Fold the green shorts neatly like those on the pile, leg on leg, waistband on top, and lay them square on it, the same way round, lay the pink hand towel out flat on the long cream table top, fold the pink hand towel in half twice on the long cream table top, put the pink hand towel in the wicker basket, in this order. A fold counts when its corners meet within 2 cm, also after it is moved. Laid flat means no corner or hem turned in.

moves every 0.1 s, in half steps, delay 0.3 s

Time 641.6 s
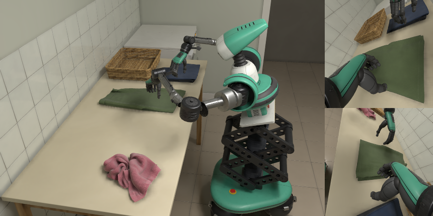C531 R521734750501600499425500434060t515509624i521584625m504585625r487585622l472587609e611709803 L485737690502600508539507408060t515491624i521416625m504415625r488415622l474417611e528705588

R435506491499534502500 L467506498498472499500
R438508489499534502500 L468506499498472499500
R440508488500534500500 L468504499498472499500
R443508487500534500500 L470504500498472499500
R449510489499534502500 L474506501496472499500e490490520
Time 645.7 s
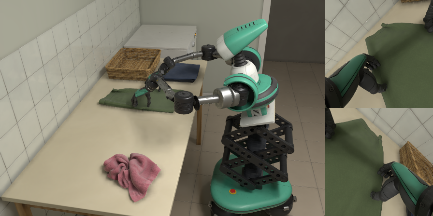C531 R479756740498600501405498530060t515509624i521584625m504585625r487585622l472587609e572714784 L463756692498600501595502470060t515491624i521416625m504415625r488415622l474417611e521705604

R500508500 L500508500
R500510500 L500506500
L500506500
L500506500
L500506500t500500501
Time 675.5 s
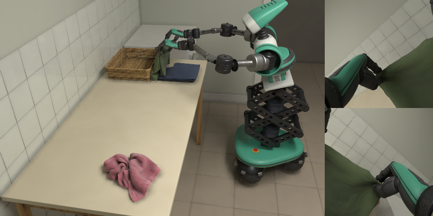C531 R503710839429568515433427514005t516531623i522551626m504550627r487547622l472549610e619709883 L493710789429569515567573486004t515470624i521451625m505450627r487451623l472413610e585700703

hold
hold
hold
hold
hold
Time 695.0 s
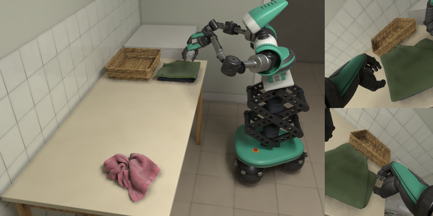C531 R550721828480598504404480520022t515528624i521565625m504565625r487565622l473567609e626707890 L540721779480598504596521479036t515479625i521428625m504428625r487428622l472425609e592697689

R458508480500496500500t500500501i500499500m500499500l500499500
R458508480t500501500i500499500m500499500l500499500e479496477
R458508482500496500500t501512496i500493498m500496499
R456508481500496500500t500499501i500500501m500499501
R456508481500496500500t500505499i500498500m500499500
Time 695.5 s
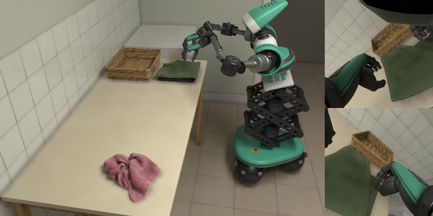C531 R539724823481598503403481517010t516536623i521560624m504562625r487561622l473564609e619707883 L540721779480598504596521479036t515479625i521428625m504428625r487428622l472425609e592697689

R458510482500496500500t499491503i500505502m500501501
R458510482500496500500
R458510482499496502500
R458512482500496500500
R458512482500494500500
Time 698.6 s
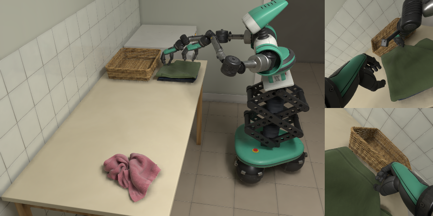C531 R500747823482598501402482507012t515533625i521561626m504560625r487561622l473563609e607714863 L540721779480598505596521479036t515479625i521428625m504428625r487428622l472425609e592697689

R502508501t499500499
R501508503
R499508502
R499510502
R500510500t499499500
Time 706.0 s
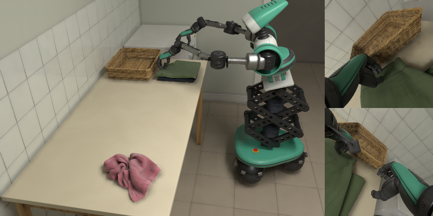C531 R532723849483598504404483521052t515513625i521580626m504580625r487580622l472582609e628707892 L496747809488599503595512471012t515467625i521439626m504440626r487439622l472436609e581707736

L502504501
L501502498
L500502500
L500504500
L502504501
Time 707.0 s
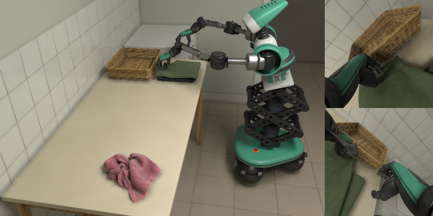C531 R532723849483598504404483521052t515513625i521580626m504580625r487580622l472582609e628707892 L496749809488599503595512471013t515467625i521439626m504440626r487439622l472436609e581708735

L500504500
L502504501
L502504501
L501506498
L500500500
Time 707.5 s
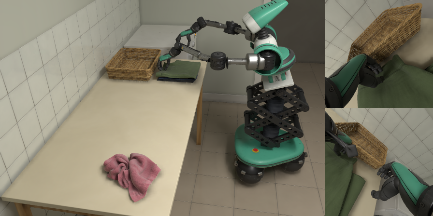C531 R532723849483598504404483521052t515513625i521580626m504580625r487580622l472582609e628707892 L496750809488599503595512471013t515467625i521439626m504440626r487439622l472436609e581708735

hold
hold
L500498500
hold
hold
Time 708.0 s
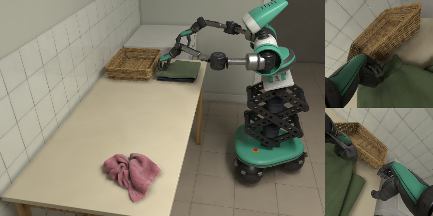C531 R532723849483598504404483521052t515513625i521580626m504580625r487580622l472582609e628707892 L496751809488599503595512471012t515467624i521439626m504440626r487439622l472436609e581709735

L499500497
L498500495
L498500493t500501499m500500499
L498500493
L496500492
L496498494t499501500
L498498495i500502499r500502500l500502500
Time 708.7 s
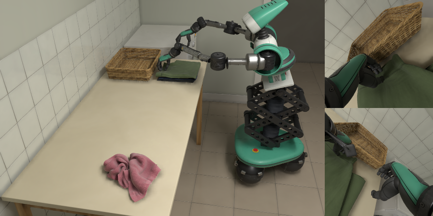C531 R532723849483598504404483521052t515513625i521580626m504580625r487580622l472582609e628707892 L496751808488599504595512471013t515467624i521439626m504440625r487439622l472436609e581709735

L498500495500502500500t500495499i500505499m500501500r500506500l500507500
L498500493t501488497i500508498m500503499
L498500493t501485495i500509497m500504498
L498498495t501490497i500506498m500503499r500503500l501502500
L496500494t500499500i500501500l501502500
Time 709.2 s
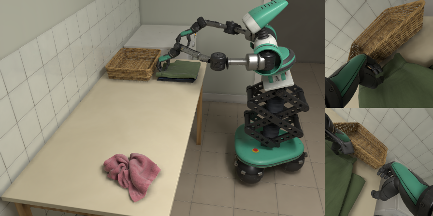C531 R532723849483598504404483521052t515513625i521580626m504580625r487580622l472582609e628707892 L495751807488599504595512470009t515465623i521442625m504440625r487442622l472441610e581709734

L496500492t500503501i500500501m500500501
L498500493t500504502r500502500
Lt500504502i500499500l500501500
Lt500504502l500501500
Li500499500r500501500l500502500
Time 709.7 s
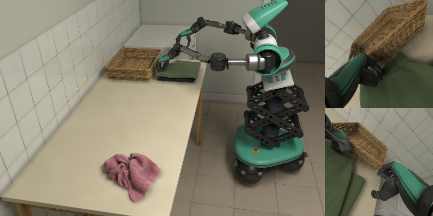C531 R532723849483598504404483521052t515513625i521580626m504580625r487580622l472582609e628707892 L494751805488599504595512470000t516459622i521446625m504443624r487446622l473445609e581709733

Lm500500501
Lt499502501
Lr500501500
L500500500
L500502500t500501500m500501500r500501500l500501500
L501504498i500501501
L501504496
L500502496
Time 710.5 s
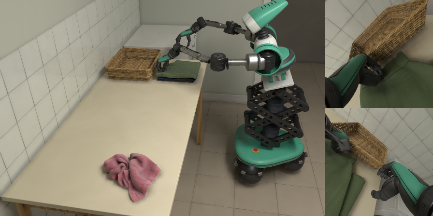C531 R532723849483598504404483521052t515513625i521580626m504580625r487580622l472582609e628707892 L494751805488599504595512470004t515463624i521445625m504443625r487449622l473447609e581709733

L498500495m500501500r500501500l500501500
L498500493
L498500493
L498500495
L498500495
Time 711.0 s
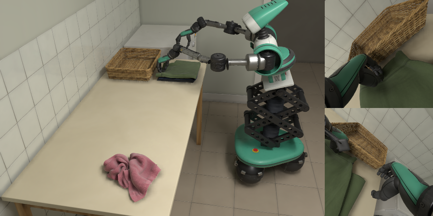C531 R532723849483598504404483521052t515513625i521580626m504580625r487580622l472582609e628707892 L494751804488599504595512470003t516463624i521446626m504444625r487450622l472448609e581710732

L500500496r500501500
L500500494
L498500493
L498500495
hold
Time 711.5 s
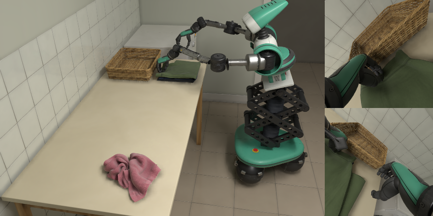C531 R532723849483598504404483521052t515513625i521580626m504580625r487580622l472582609e628707892 L493751803488599504595512470002t516463624i521446626m504445625r487451622l472449609e581710731

hold
L501498498r500499500
L501496498t499505501i500494501m500494501r500493501l498493501
L499494497t499514501i500484501m500485501r499482501l498484501
Lt499520501i500481500m500485500r500472501l500474500
L500496500t499518500i500482499m500484499r501480500
L502494501t499515499r501491498
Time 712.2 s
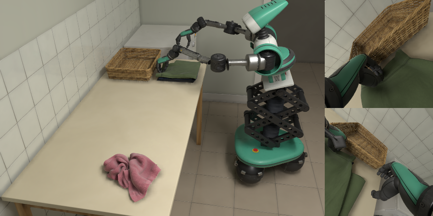C531 R532723849483598504404483521052t515513625i521580626m504580625r487580622l472582609e628707892 L493751802488599504595512470004t516463624i521445626m504444626r487449622l472447610e581710730

L502494501t500511499r501496498l501495499
Lt500508499r500497499
L500496500
Lt500502500m500498500
hold
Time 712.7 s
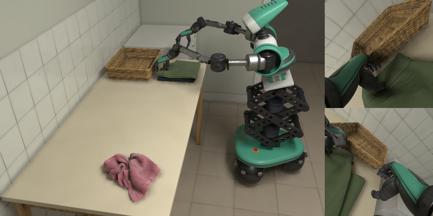C531 R532723849483598504404483521052t515513625i521580626m504580625r487580622l472582609e628707892 L493750802488599504595512470049t515487624i521422625m504423625r488423621l472421609e581709730

Lt500499501m501498500
L502498501t500498501
L502492501
L504484501t500498500
L506474500t500498500m499501500
L509464499t500498500
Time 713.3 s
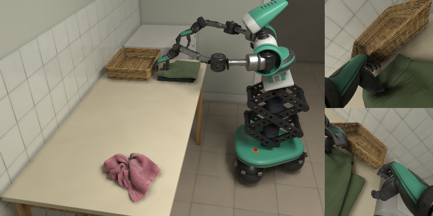C531 R532723849483598504404483521052t515513625i521580626m504580625r487580622l472582609e628707892 L493750802488599504595512470051t515488624i521422625m504422625r488422621l472420609e581709731

L515458495500498500500
L520452493
L527456485501496503500e501476464
L531462473501494503500
L534468468501496503500
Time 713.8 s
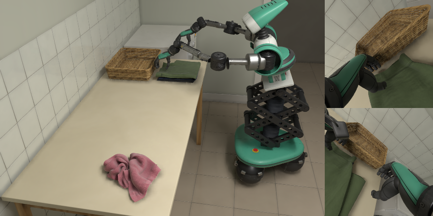C531 R532723849483598504404483521052t515513625i521580626m504580625r487580622l472582609e628707892 L495742801488599504595512471048t515485624i521422625m504422625r488422621l472420609e581706729

L534470466499496502500
L534472466
L534472466500498500500
L534474466502498501500
L534474466500498500500
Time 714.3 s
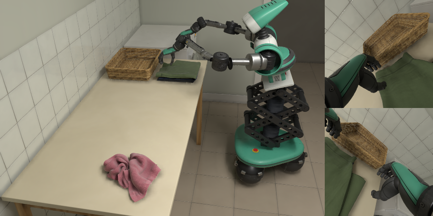C531 R532723848483598504404483521052t515513625i521580626m504580625r487580622l472582609e628707892 L503733794485599503596515475048t515485624i521422625m504422625r488422621l472420609e582702716

L535474464500498500500
L535474464500496500500e516486457
L535476464
L534476466500498500500
L530476471
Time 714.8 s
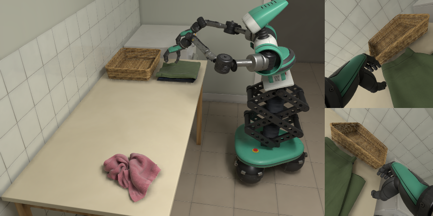C531 R532723849483598504404483521052t515513625i521580626m504580625r487580622l472582609e628707892 L512726785484599504596516477048t515485624i521422625m504422625r488422621l472420609e585700704

L524482475500498500500
L518486481
L513490488
L507494494
hold
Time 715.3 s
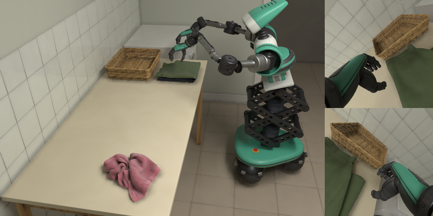C531 R532723848483598504404483521052t515513625i521580626m504580625r487580622l472582609e628707892 L520720776483599504596517479048t515485624i521422625m504422625r488422621l472420609e589698694

hold
hold
B500501500
B500504500
B501508500
B501513500
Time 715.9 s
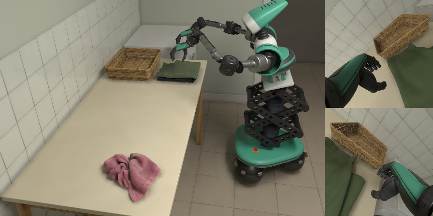C531 R532723849483598504404483521052t515513625i521580626m504580625r487580622l472582609e628707892 L522718774483599504596517479048t515485624i521422625m504422625r488422621l472420609e590698692

B501518500
B501523500
B501527499
B502530499
B502534500
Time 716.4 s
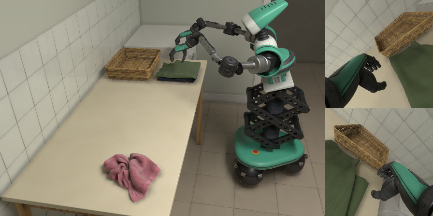C531 R531723842483598504404483521052t515513625i521580626m504580625r487580622l472582609e627707887 L520719768483599503596517479048t515485624i521422625m504422625r488422621l472420609e589698687

B502538500
B503543499
B503546499
B503550499
B503553500
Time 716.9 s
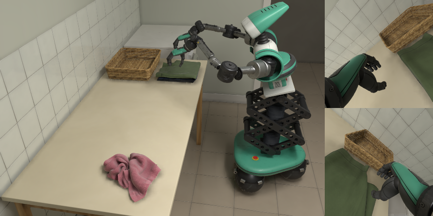C531 R527723825483598504404483521052t515513625i521580626m504580625r487580622l472582609e623707870 L516719751483599503596517479048t515485624i521422625m504422625r488422621l472420609e585698671

B503556500
B503559499
B504562499
B504564499
B504566499
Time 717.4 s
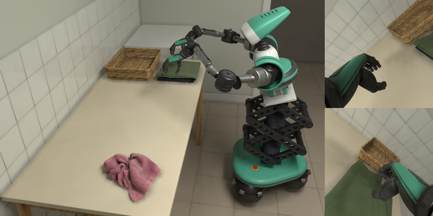C531 R520723797483598504404483521052t515513625i521580626m504580625r487580622l472582609e616707843 L509719723483599503596517479048t515485624i521422625m504422625r488422621l472420609e577698644

B504569499
B504571499
B504572499
B504573499
B505574499
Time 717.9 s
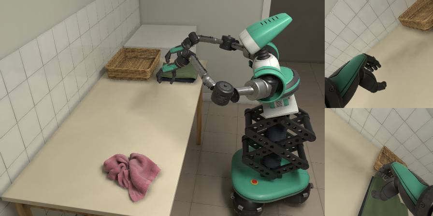C531 R511723763483598504404483522052t515513625i521580626m504580625r487580622l472582609e608707809 L500718689483599504596517479048t515485624i521422625m504422625r488422621l472420609e568698610

B505575499
B504575499
B504575499
B504575499
B505575499
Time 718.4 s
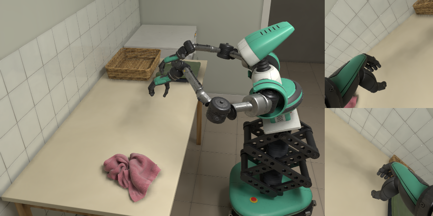C531 R501723725483598504404483522052t515513625i521580626m504580625r487580622l472582609e598707771 L489719651484599504596517478048t515485624i521422625m504422625r488422621l472420609e558698572

B505575499
B504574500
B504572500
B504570499
B504569499
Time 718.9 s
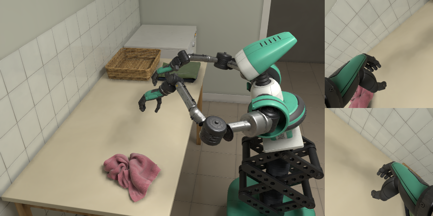C531 R491723686483598504404483522052t515513625i521580626m504580625r487580622l472582609e588707731 L479719612484599504596517478048t515485624i521422625m504422625r488422621l472420609e547698532

B504568499
B504565499
B504562499
B504560499
B503557499
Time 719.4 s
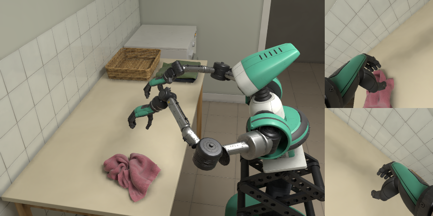C531 R481723649483598504404483523052t515513625i521580626m504580625r487580622l472582609e579707694 L469718575484599504596517478048t515485624i521422625m504422625r488422621l472420609e537698496

B503554500
B503551500
B503547499
B502543499
B502540500
